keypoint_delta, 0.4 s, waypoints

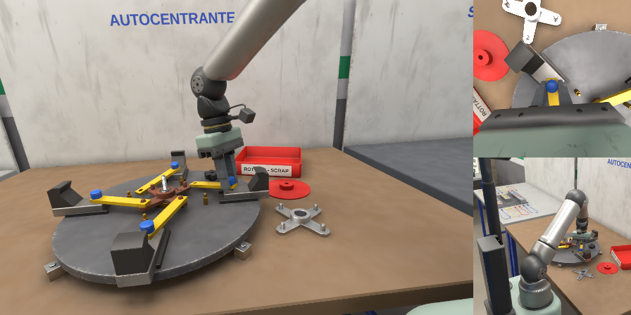R -27 214 496, 15 98 -10, -55 0 -83, 22. Camera 287, -1 30 95, 100 5 0

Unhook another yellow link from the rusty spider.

R500500500507500510493500490
